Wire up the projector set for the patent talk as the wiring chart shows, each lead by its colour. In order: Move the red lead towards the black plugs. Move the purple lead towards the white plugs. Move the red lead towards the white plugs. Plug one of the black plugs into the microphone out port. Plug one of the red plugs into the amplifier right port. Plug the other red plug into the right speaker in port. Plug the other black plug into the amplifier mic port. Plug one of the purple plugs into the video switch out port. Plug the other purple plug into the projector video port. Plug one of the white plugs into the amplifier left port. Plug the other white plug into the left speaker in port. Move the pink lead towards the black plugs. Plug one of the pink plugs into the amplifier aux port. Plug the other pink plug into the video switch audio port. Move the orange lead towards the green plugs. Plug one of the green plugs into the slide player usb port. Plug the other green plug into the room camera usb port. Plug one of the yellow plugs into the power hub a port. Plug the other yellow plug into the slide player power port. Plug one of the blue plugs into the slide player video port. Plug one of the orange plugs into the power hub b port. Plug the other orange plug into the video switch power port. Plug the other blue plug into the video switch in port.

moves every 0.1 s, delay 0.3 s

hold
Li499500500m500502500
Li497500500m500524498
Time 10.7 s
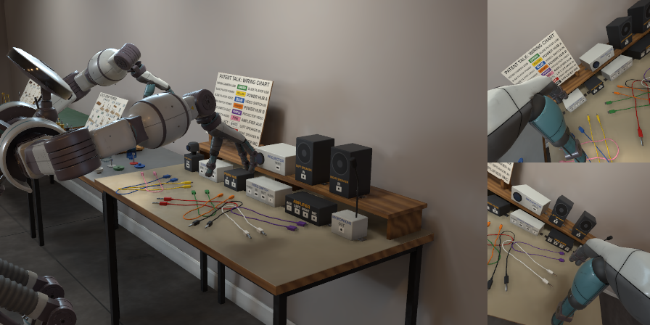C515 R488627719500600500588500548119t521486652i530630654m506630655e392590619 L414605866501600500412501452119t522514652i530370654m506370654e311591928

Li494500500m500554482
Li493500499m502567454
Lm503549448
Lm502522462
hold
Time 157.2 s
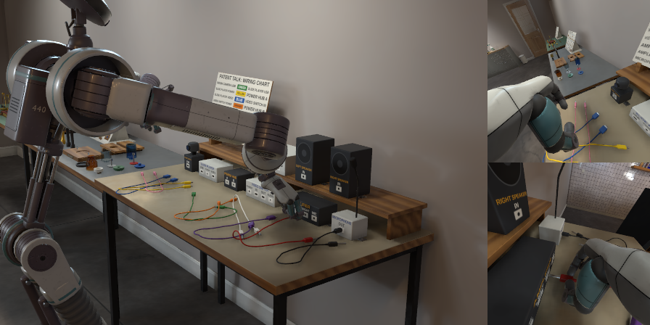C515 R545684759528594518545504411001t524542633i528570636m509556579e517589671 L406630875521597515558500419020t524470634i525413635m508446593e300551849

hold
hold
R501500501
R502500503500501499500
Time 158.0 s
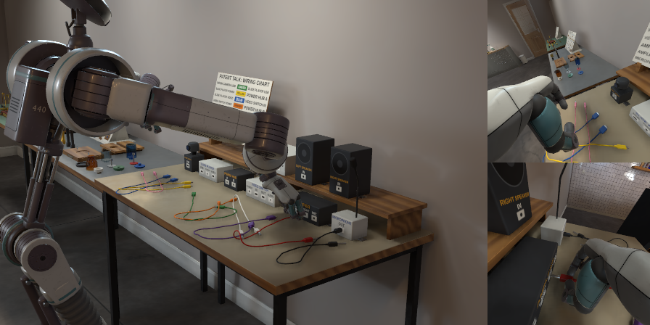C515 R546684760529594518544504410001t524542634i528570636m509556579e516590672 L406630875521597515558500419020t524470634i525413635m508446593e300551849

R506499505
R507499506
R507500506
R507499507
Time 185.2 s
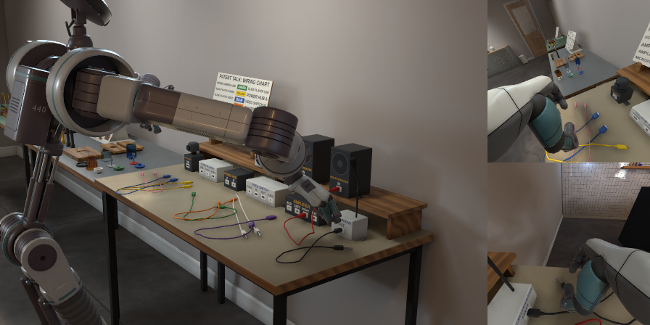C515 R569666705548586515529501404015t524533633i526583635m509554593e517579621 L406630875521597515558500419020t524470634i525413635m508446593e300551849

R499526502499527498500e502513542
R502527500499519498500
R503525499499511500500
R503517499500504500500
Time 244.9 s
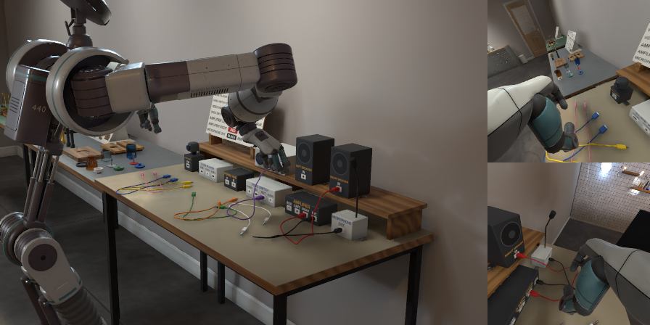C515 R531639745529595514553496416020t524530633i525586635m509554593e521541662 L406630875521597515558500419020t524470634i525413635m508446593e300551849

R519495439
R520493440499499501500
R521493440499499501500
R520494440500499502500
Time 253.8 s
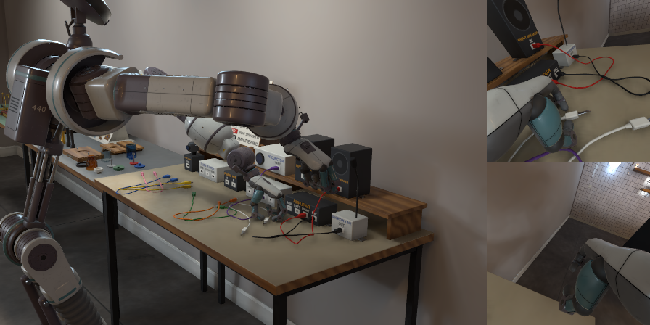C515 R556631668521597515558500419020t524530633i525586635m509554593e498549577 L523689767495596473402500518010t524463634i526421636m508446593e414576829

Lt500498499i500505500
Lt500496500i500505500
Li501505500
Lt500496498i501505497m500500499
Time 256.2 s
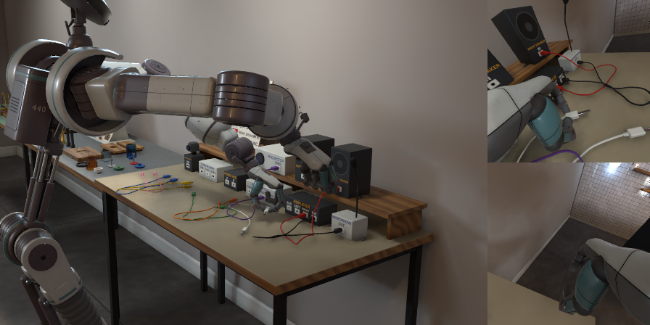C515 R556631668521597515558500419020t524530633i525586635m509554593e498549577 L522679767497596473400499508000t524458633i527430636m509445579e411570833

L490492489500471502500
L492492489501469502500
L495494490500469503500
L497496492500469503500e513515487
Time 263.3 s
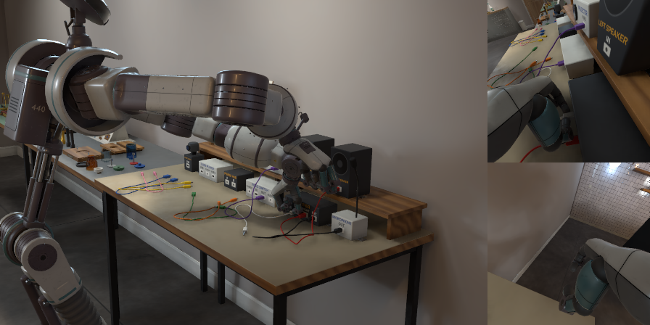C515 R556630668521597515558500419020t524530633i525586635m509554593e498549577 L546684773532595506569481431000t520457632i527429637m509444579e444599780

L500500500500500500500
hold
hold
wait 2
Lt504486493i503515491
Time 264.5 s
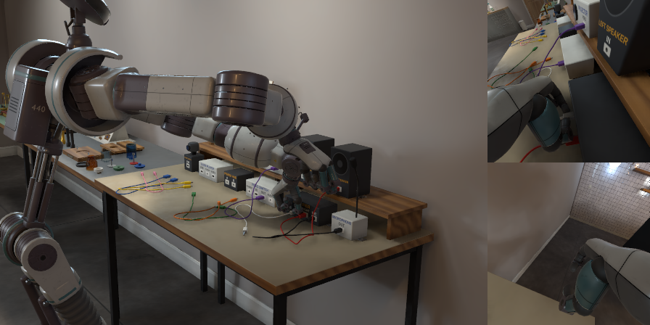C515 R556630668521597515558500419020t524530633i525586635m509554593e498549577 L546684773532595505570481431002t520458633i527427637m509444579e444599780

Lt503510500i499490498m500501506
Lt504513501i499489498m500502509
Lt504512501i499493499m500502509
Lt503509501i499498500m500500507
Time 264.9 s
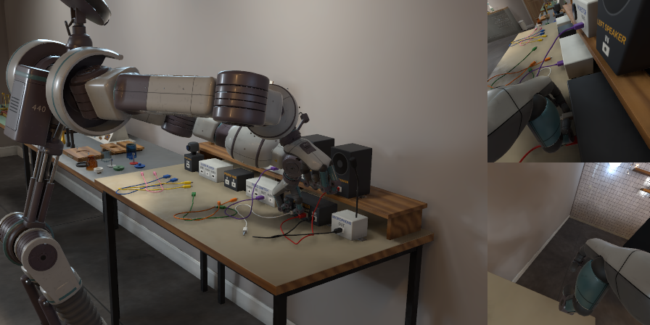C515 R556631668521597515558500419020t524530633i525586635m509554593e498549577 L546684773531595505570481431009t521463632i526423636m509444581e444599780

Lt502506501m500500505
Lt501503500i500501500
hold
Lt499500500
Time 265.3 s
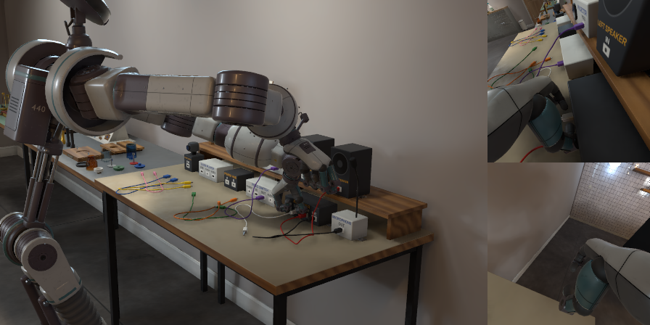C515 R556631668521597515558500419020t524530633i525586635m509554593e498549577 L546684773532595505570480431022t526473632i525416635m509446591e444599780

Lt499499501
Lt499499501m500500501
Lt499498501
Lt498498500
Lt498498501
hold
Lt498499501
L500502500t498499501
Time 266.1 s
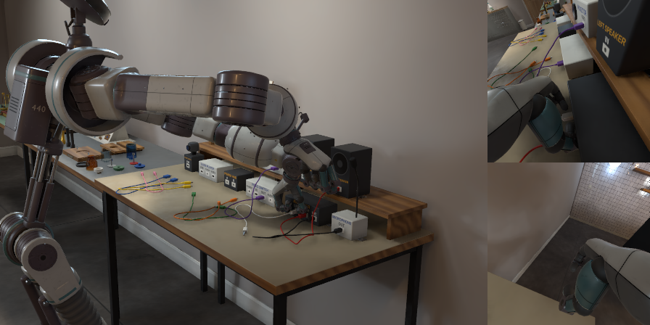C515 R556631668521597515558500419020t524530633i525586635m509554593e498549577 L546684773532595505570480431018t525470633i525417635m509446593e444599780

hold
L499499499
L497495498
L493486494
L486476490501500500500t500499500
L478470484501503500500
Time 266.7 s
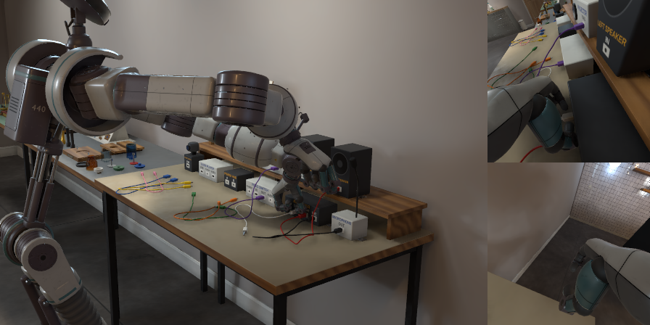C515 R556631668521597515558500419020t524530633i525586635m509554593e498549577 L546683773532595505570480431017t523469634i525417635m509446593e444598781

L470469480501507501500t501498499
L468473481501515501500
L473480485502524501500
L479487490502530501500
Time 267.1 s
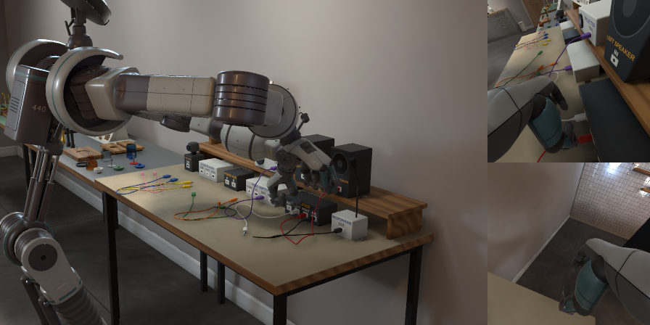C515 R556631668521597515558500419020t524530633i525586635m509554593e498549577 L538673767532595505566481428016t523468634i526417635m509446593e440595791

L483491493502533501500
L484492495502533500500
L485494495502534500500
L485495495502534499500
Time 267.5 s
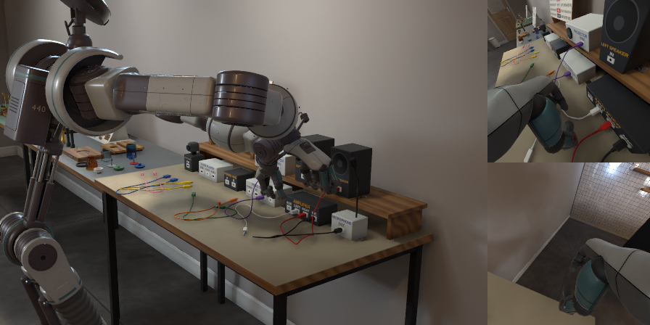C515 R556631668521597515558500419020t524530633i525586635m509554593e498549577 L529666762532595496535484408016t524467633i526417635m509446593e434588805

L486496495502534498500
L486498495502534498500
L486499495501534498500
L486500495501533498500
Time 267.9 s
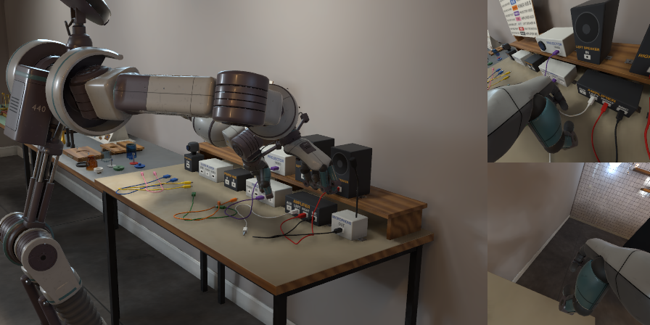C515 R556631668521597515558500419020t524530633i525586635m509554593e498549577 L523664759529595486489488401016t524467633i526417635m509446593e426581817

L486500495500533497500
L487501494500534497500
L487504495499534497500
L488505495499534496500
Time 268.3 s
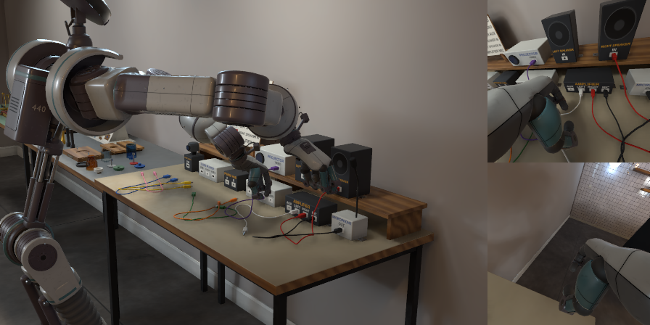C515 R556631668521597515558500419020t524530633i525586635m509554593e498549577 L517664756522595477446492416015t524467633i526417635m509446593e417575827

L488508495499533496500
L488510495498533497500
L488512495498533497500e489484509
L489514495497533497500
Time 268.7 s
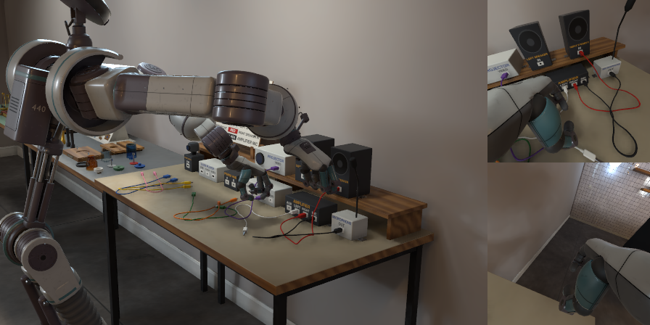C515 R556631668521597515558500419020t524530633i525586635m509554593e498549577 L511666754513594469413496450015t524467633i526417635m509446593e407571835

L488516494497532498500e506478498
L491519494497528498500e512483494
L494524493498521498500
L496525494498513499500
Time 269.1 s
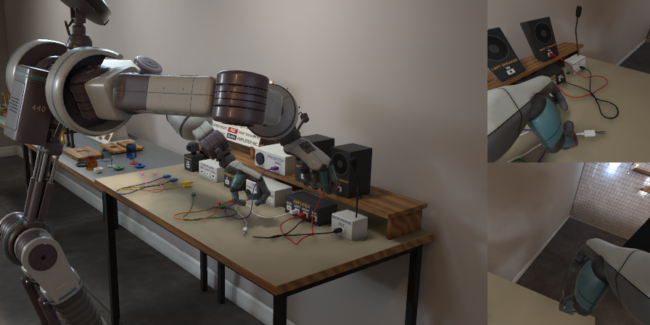C515 R556631668521597515558500419020t524530633i525586635m509554593e498549577 L505672751501593464400498494015t524467633i526417635m509446593e405564837

L498519495499506500500
L499511497
L500506498
L500501500500500500500
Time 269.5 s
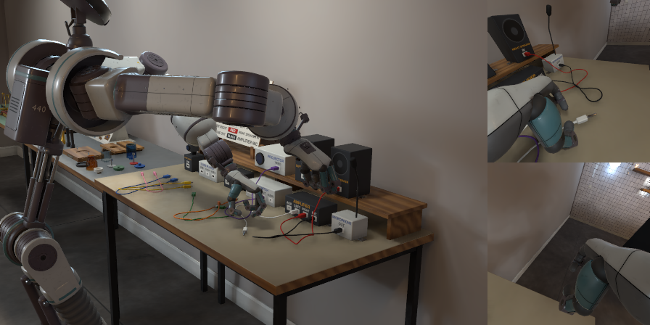C515 R556631668521597515558500419020t524530633i525586635m509554593e498549577 L503680748495593463401500515015t524467633i526417635m509446593e411563833

hold
hold
L500502497500498500500
L500504494500495500500
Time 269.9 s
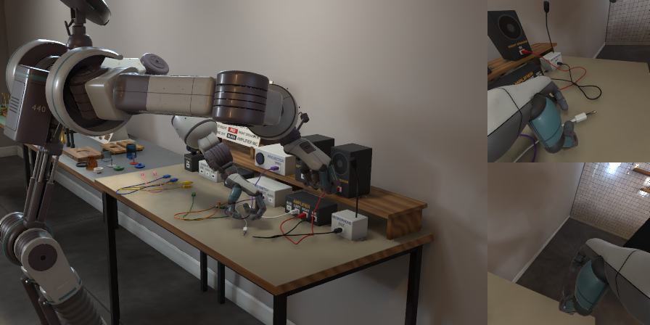C515 R556630668521597515558500419020t524530633i525586635m509554593e498549577 L503682748494593463401500515015t524467633i526417635m509446593e411564833

L498508490500491500500
L499510489500488500500
L499515490500489500500
L500517492500493500500
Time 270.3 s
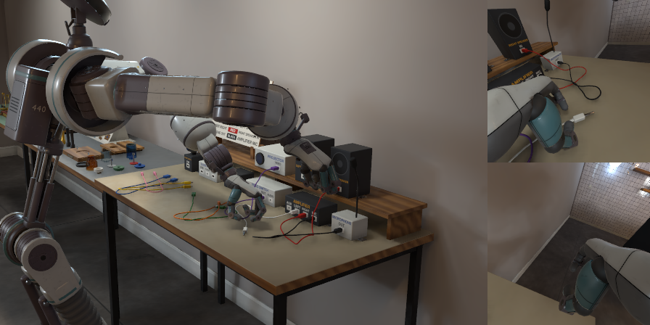C515 R556631668521597515558500419020t524530633i525586635m509554593e498549577 L503683746496593463400500509015t524467633i526417635m509446593e408572835

L500515495500497499500
L500511497
hold
hold
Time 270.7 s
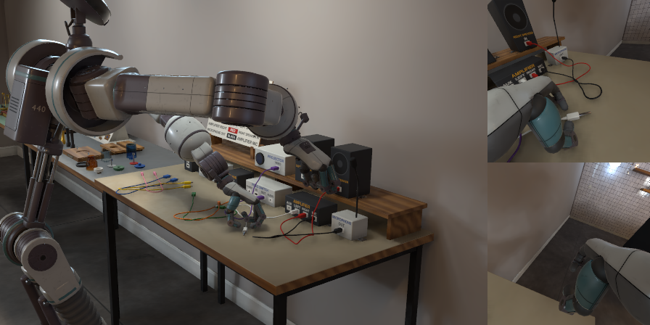C515 R556631668521597515558500419020t524530633i525586635m509554593e498549577 L503689742500593462400500499015t524467633i526417635m509446593e403586834

hold
hold
L499501500i500501501
L499500500t500496501i501504501
L500499500
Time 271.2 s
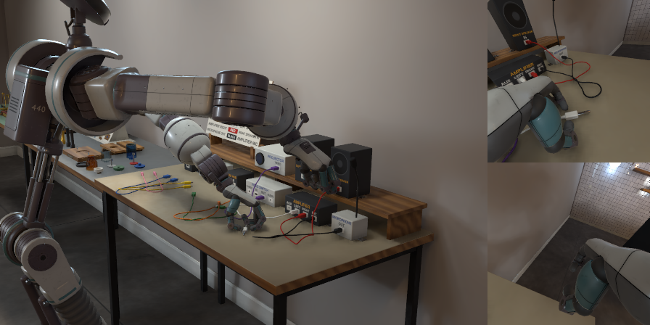C515 R556631668521597515558500419020t524530633i525586635m509554593e498549577 L503690742501593462400500498015t524467633i526417635m509446593e402588834

Lt500496500i501505500
L500500500i500506500
Lt499498500
Li500505500
Lt500498500i501506500
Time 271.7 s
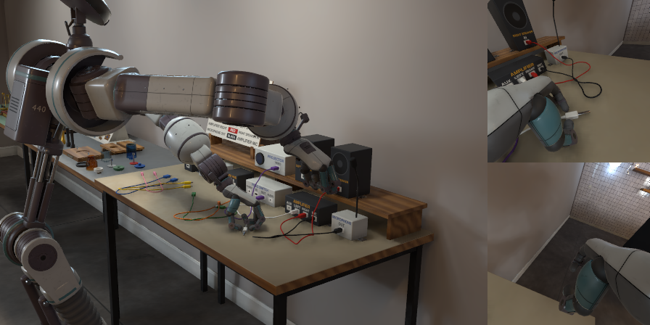C515 R556631668521597515558500419020t524530633i525586635m509554593e498549577 L503689742501593462400500498009t525463633i527422636m509446593e402587834

Lt500496500
Lt500496500i501506500
L500496500t501495498i501505497m500500499
L500489501t502485492i503514490m500500497
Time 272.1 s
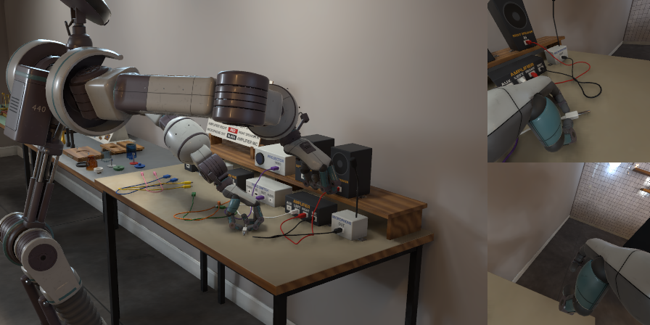C515 R556631668521597515558500419020t524530633i525586635m509554593e498549577 L503689742501593462400500498003t524461633i527429636m509446593e402587834

L500477502t504476485i505522483m500501496
L501467504500498500500t504474485i505524482m500501496
L503460506500492500500t503474486i504525483m500500496
L506460509500486501500t503478489i504522486m500500496e491489508
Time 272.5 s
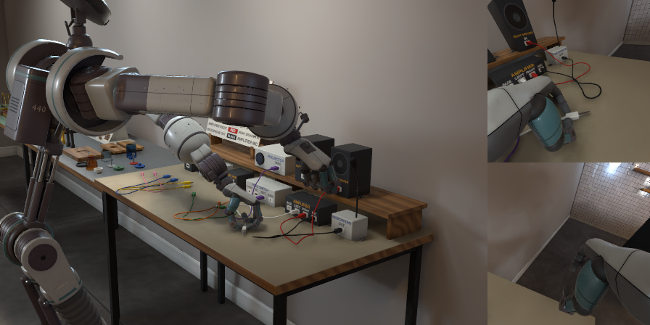C515 R556631668521597515558500419020t524530633i525586635m509554593e498549577 L503687743501593462400500498000t524459633i528430636m509446591e402584835

L509466510500479501500t503482491i504519488m500500496e492501504
L512474511501473500500t502483492i503517489m500500496e496511499
L512482511501470500500t503480490i504520487m500500496
L514484512501469500500t504478488i505522485m500500496
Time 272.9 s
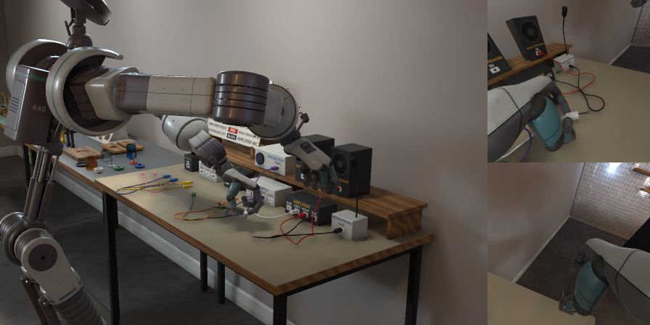C515 R556631668521597515558500419020t524530633i525586635m509554593e498549577 L504671745505593463401500485000t524458633i528430636m509446586e399580838

L514487512501468500500t504475486i505524483m500500497
L514490511501467500500t505473484i506526480m500499498
L514493510501467500500m500498498
L515495511501467500500
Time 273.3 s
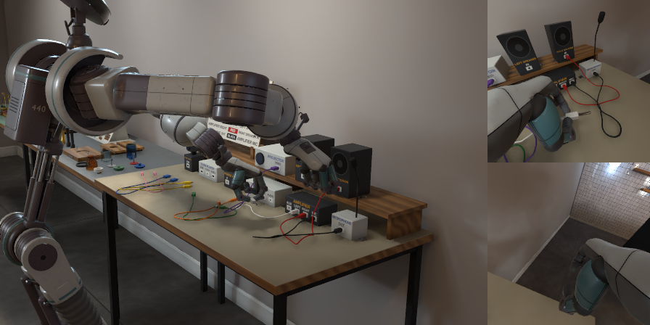C515 R556631668521597515558500419020t524530633i525586635m509554593e498549577 L510663750520593468415500447000t524458633i527430636m509446581e400587836

L515498511501467500500
L515500510501467500500e533510471
L515501509501467501500e540493470
L516500510502467501500e544479469
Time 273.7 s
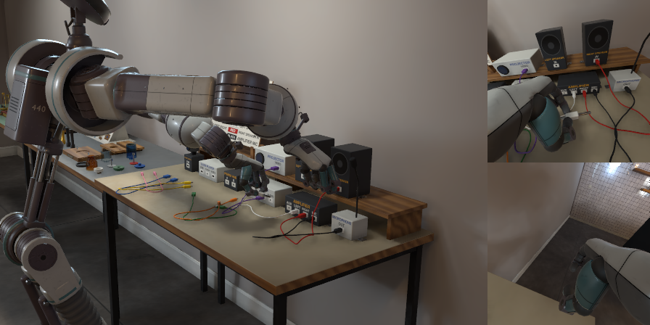C515 R556631668521597515558500419020t524530633i525586635m509554593e498549577 L516660756532592479447499415001t524458633i527430636m509445579e409593827

L517498510502467501500e544475467
L517499510502467501500e542473465
L517498510501467501500e538479464
L517496511501467501500e534483463
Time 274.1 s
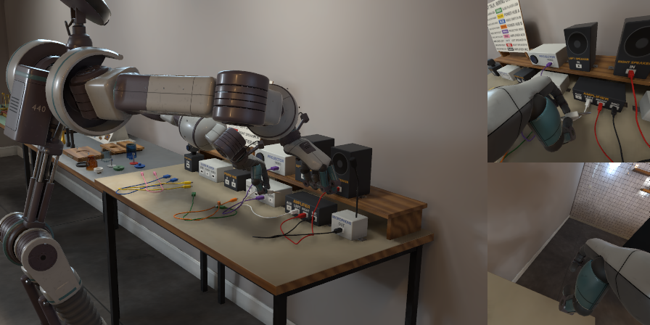C515 R556630668521597515558500419020t524530633i525586635m509554593e498549577 L522660761538592495489499401001t524458633i527430636m509445579e424588816

L517496511501467501500e531488463
L519495512501468501500e528493462
L524496515501471501500e522509461
L528500518500476501500e518517461
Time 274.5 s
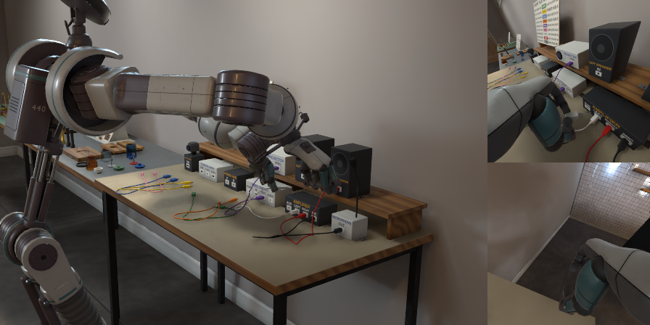C515 R556631668521597515558500419020t524530633i525586635m509554593e498549577 L529659766536593512534499406001t524458633i527430636m509445579e438581802

L530505521500485500500
L529506522501493499500
L522505517
L514503510
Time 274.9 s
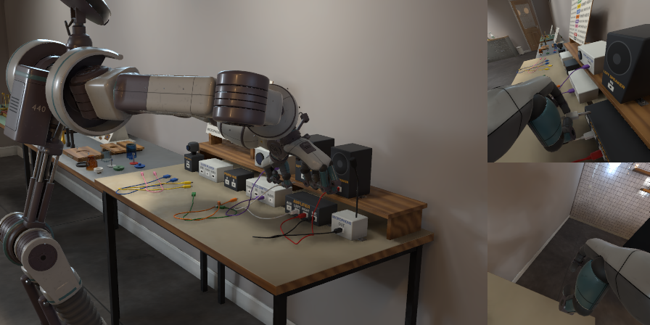C515 R556631668521597515558500419020t524530633i525586635m509554593e498549577 L538658773527593524566500425001t524458633i527430636m509445579e445585787

L507502504
Lt505475486i506525482
L501501501t504478489i505522485m500499498
Lt503482491i504519488m500499497
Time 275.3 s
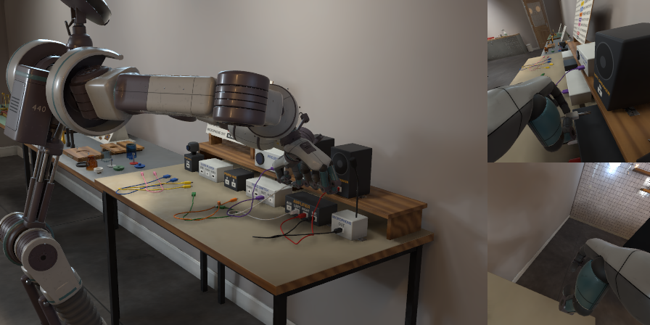C515 R556631668521597515558500419020t524530633i525586635m509554593e498549577 L546659779527593526569500427001t524458633i527430636m509445579e448585782

Lt503486493i503516490
Lt503488494i503514491
Lm500500501
hold
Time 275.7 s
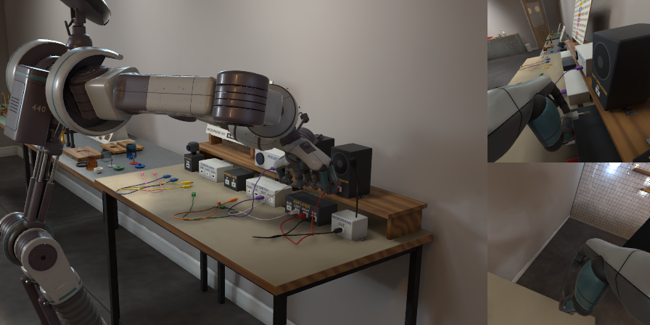C515 R556631668521597515558500419020t524530633i525586635m509554593e498549577 L546660779528593526568500427001t524458633i527430636m509444577e448585782

hold
hold
hold
hold
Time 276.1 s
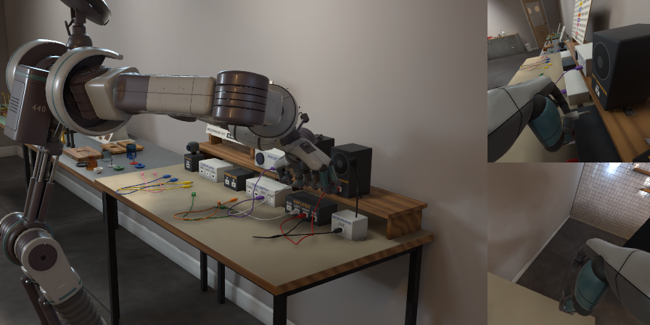C515 R556631668521597515558500419020t524530633i525586635m509554593e498549577 L546660779528592526568500427002t525459633i527431636m509444577e448585782

L499500502i503513492m500501501
L498500505
L497500511500501501500
L495499516
L493499521501501501500
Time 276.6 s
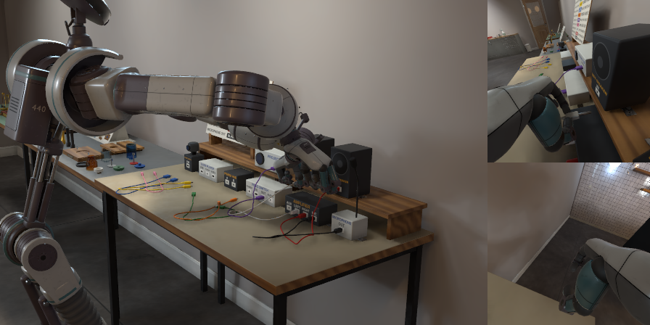C515 R556631668521597515558500419020t524530633i525586635m509554593e498549577 L546660780528592526568500427001t525459633i530431636m509444578e448585783

L492500524501501501500
L494500526501502501500
L498500524501502501500
L505500520
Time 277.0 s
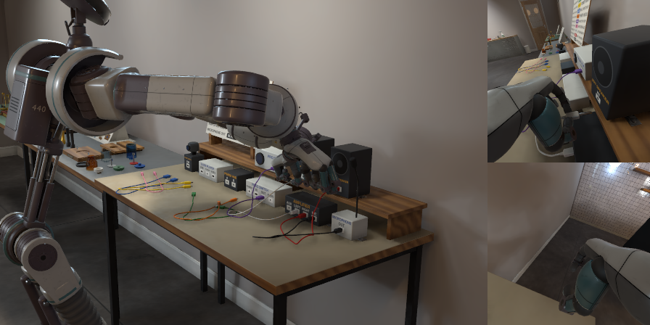C515 R556631668521597515558500419020t524530633i525586635m509554593e498549577 L544660787527593527567502426001t525459633i531431636m509444578e445584789

L510501514
L511500508
L508500504t502487495i499513492
hold
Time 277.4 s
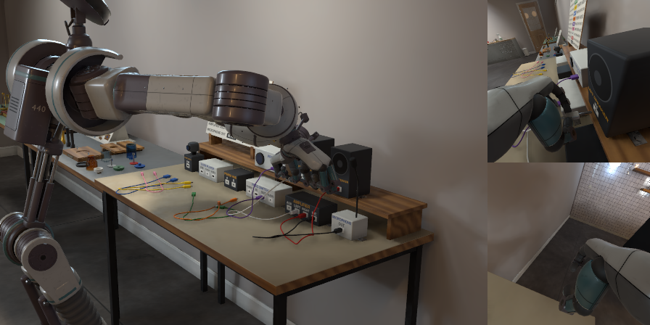C515 R556631668521597515558500419020t524530633i525586635m509554593e498549577 L545660796526593527566503425001t525459633i531431636m509444578e444583791

Lt503484493i501516490
Lt503487494i503513492
hold
hold
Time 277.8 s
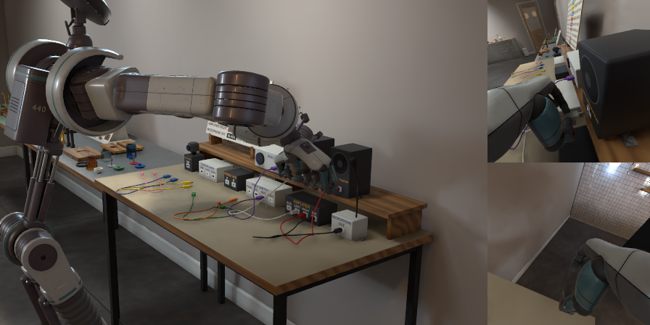C515 R556631668521597515558500419020t524530633i525586635m509554593e498549577 L547660797526593527566503425001t525459633i527431636m509444578e445583789

Lt502487495
hold
L501500501
L503500502
L504500503
